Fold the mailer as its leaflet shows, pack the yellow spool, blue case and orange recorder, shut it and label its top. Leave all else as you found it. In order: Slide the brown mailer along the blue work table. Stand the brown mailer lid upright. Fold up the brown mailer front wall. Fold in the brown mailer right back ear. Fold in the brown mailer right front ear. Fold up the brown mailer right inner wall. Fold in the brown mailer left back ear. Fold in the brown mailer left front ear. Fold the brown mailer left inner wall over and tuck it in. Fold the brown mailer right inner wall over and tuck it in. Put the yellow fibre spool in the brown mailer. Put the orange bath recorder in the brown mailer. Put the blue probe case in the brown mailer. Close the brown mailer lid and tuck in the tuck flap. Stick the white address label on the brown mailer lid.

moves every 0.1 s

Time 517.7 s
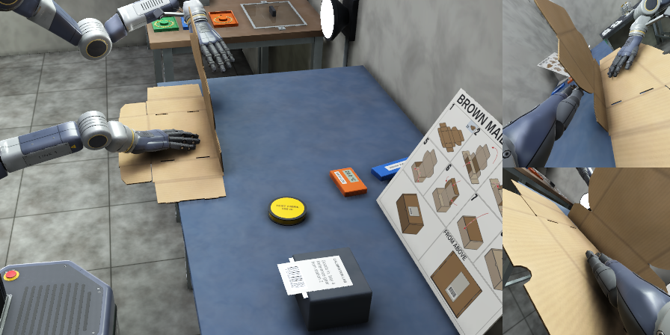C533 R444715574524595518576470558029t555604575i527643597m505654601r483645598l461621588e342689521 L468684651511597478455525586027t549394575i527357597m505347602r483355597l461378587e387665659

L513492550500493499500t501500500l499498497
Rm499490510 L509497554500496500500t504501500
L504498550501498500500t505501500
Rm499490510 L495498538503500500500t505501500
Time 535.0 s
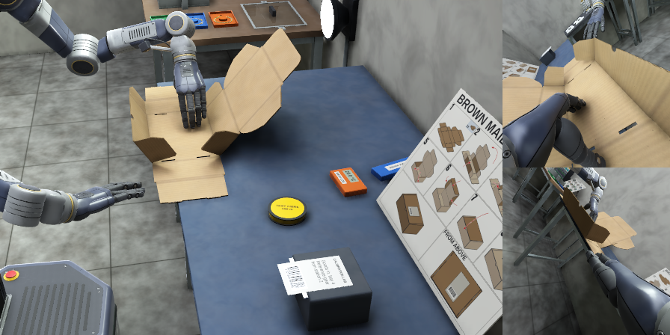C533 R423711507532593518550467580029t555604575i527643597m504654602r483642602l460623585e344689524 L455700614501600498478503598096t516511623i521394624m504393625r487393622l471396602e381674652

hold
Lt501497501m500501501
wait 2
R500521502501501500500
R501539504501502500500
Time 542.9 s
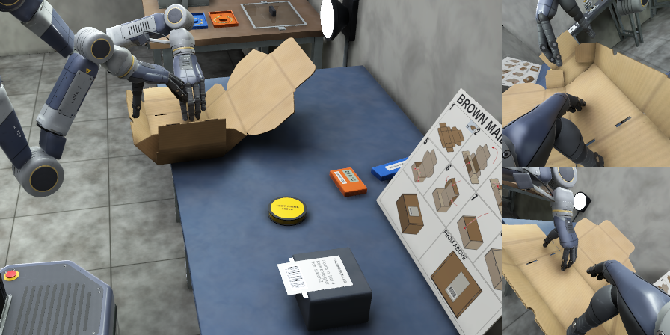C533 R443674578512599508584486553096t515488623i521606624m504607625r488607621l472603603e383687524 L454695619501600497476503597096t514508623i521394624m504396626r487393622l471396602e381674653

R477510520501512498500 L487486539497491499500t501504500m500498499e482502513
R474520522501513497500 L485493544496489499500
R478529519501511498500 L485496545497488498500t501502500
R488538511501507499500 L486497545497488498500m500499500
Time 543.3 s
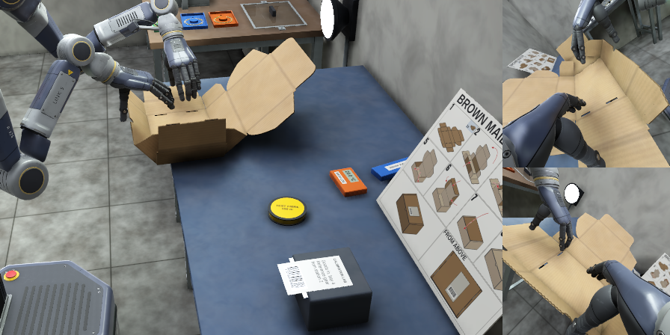C533 R433684587516599507591483538096t515488623i521606624m504607625r488607621l472603603e374689523 L448693638505600492459509591096t515512623i521394624m504394625r487393622l471396602e372676657

R496543503 L487497546497488499500
R499542499 L486497545497488499500
R500536498 L485497545497488498500
R501528499 L485497546497488498500
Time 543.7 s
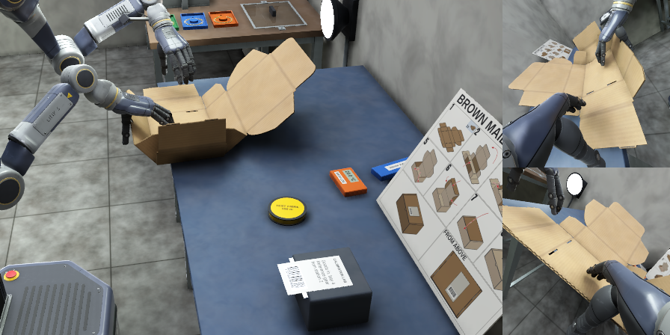C533 R433701587516598507591483537096t515488623i521606624m504607625r488607621l472603603e362691517 L442691658509599488444515581096t515512623i521394624m504394625r487393622l471396602e364678659

R501520499 L487497543497488499500
R500510499 L492498526498493499500
R499507499m500499501
hold
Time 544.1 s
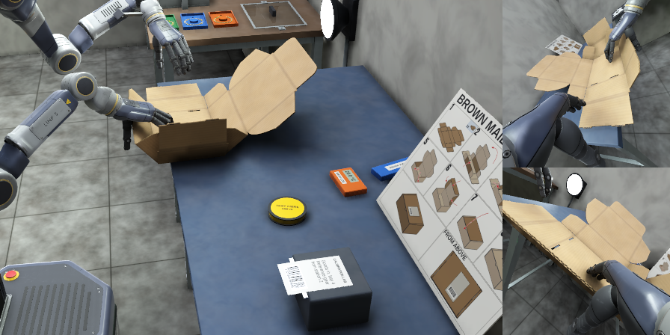C533 R434703587518598508591480537096t515488623i521606624m504608624r488607621l472603603e359691515 L439691668512598486437518576096t515512623i521394624m504394625r487393622l471396602e362678661

hold
Rm500498502
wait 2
L501500499
hold
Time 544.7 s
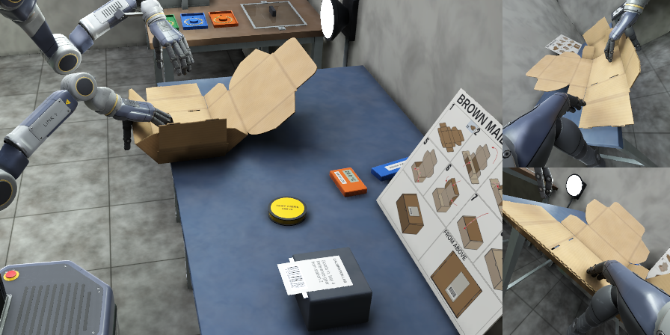C533 R434703587519598508591479537096t515488623i521606624m504607625r488607621l472603603e359691515 L439691668511598486437518576096t515512623i521394624m504394625r487393622l471396602e362678661

Rm500498501
L500499500500499500500
Rm500497502
Lt505497501i500498499m500499500
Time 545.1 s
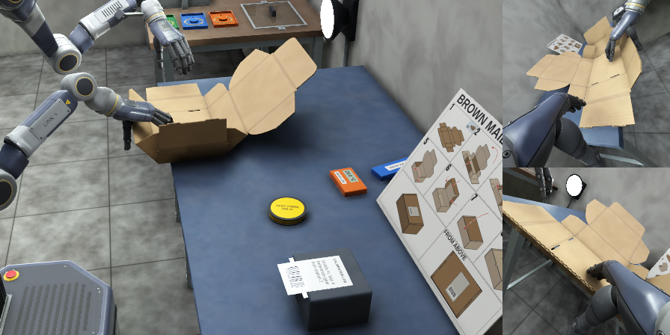C533 R434703587519598508591479537096t515488623i521606624m504607625r488607621l472603603e359691515 L439691668511598486437518575096t515512623i521394624m504394625r487393622l471396602e362678661

Lt534477502i501491496m500492499r500497499l500499500
L500500499t557446489i503475486m500478494r499488495l498496497
Lt552421469i505465476m500468488r497479490l495493495
Lt514413454i504472477m500470485r496475485l491486488
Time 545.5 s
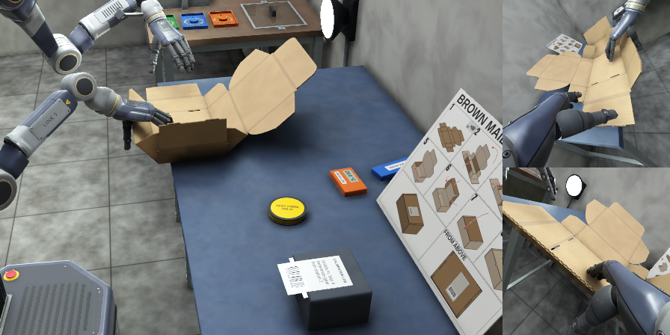C533 R434703587519598508591479537096t515488623i521606624m504607626r488607621l472603603e359691515 L439691668511598486437518575066t579447605i525366607m504365617r485376615l469393601e362678661

Lt486436462m500477484r496476482l491484485
Lt479466479l494489489
Lt487488493m500493493r499491492l496494493
Rm501497501 Lt492495498i501497496l498496496
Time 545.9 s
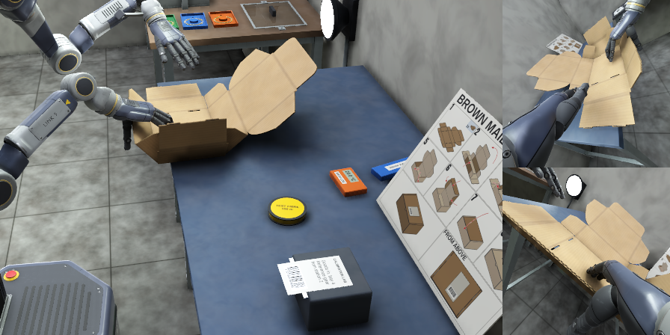C533 R434703587519598508591479537096t515488623i521606624m504607625r488607621l472603603e359691515 L439691668511598486437518575030t559398575i526360601m504348603r482355598l461382591e362678661

L506503501503498499500l498495494
L517510505508494496500l499496495e498502498
L525515508512491494500r500500499
L527516510513489493500r500499499
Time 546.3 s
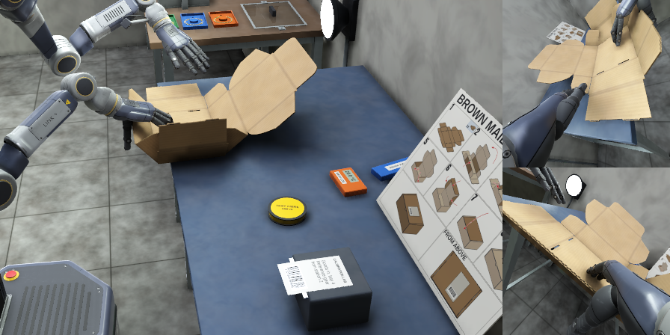C533 R434703587519598508591479536096t515488623i521606624m504607625r488607621l472603603e359691515 L447696671518598500430513571028t556396575i526360601m504347602r482355598l461380589e361678660

Rm500497501 L529516505512490492500r500500499
L530517500511491492500
L526516489507495494500
L518512476502500497500
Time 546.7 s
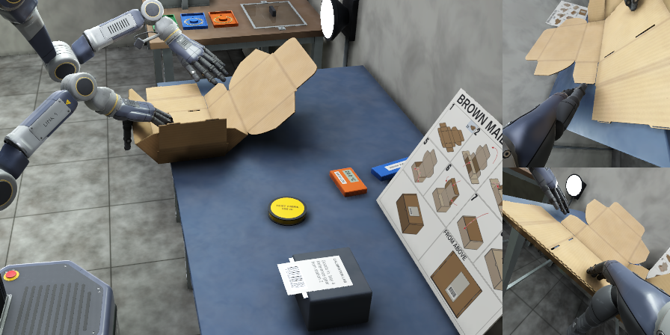C533 R434703587519598508591479536096t515488623i521606624m504607625r488607621l472603603e359691515 L459702671525596514424511565028t556396575i526360601m504347602r482355597l461380589e362681655

L507510472499502499500
L495511479498502499500
L487508487495504501500
L484498492490507503500i502496495
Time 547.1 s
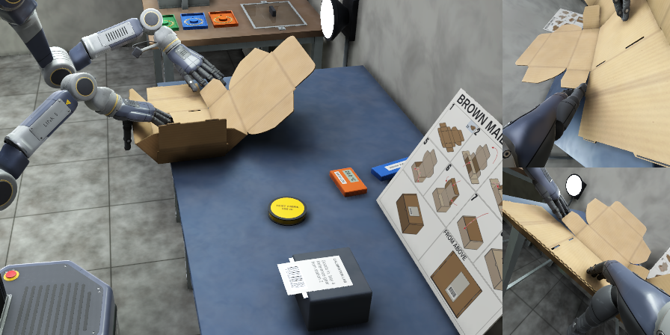C533 R434703587519598508591479536096t515488623i521606624m504607625r488607621l472603603e359691515 L457706662525596507428514567028t556396575i525360601m504347602r482355597l461380589e361683651

L485490493487509505500i502496494
Rm500496502 L487488490487510506500i502496494
L490488485489511507500i502496493
L494488481492513507500i502496493
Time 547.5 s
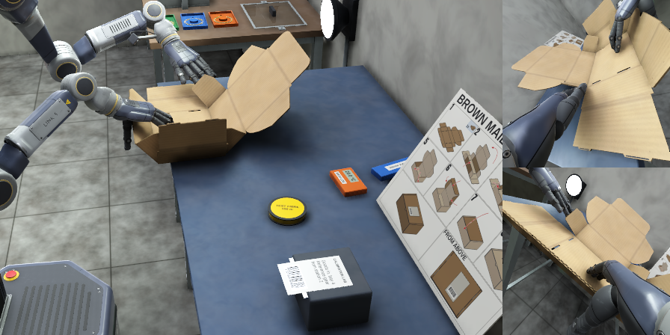C533 R434703587519598508591479536096t515488623i521606624m504607625r488607621l472603603e359691515 L452702656516598487437521575029t556396575i526359600m504347602r482355597l461380589e363681655

Rm501496502 L500488478496515505500i502496493
Rm501495502 L505489475498516502500i502496493
L510492473500516500500i502497493
L515495472500514500500i500498496m501499499
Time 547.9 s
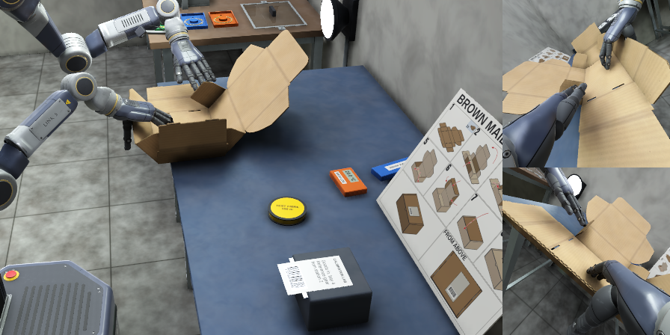C533 R434703587519598508591479536096t515488623i521606624m504607625r488607621l472603603e359691515 L455698645509598481456521587030t556396575i528355595m503347603r482355597l461380589e371676658

L514497478500510500500i499501500e518489504
L508499489i499501502m502499499
Li499501503m501499499
Rm500495501 Lm501499499
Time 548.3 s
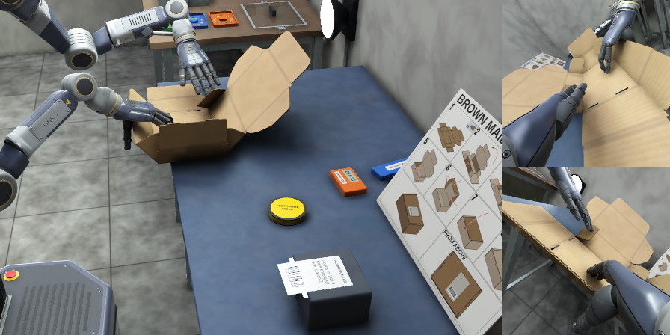C533 R434703587519598508591479536096t515488623i521606624m504607626r488607621l472603603e359691515 L458697641508598481461521590030t556396575i527356596m505346602r482355597l461380589e376673659

L492502510500496500500m500499498
L479505526501489499500i500500499m500499498
L469509536502486497500i500499498m499500499
L465514538503487495500m499501501
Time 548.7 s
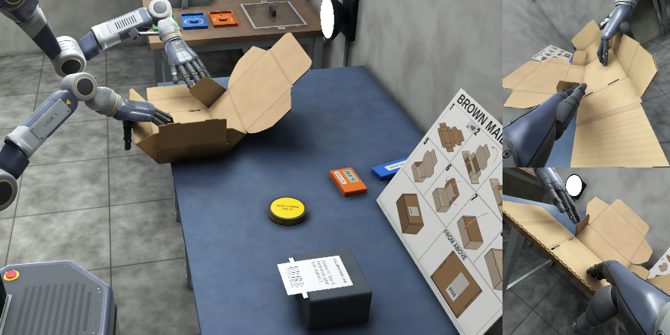C533 R434703587519598508591479536096t515488623i521606624m504607625r488607621l472603603e359691515 L448700653514598484449521583030t556396575i526358599m505346600r482355597l461380588e367678658

L462516533504487495500i500499498
L457513525504487495500m500501502
L451507515505486495500
L447502505505486495500
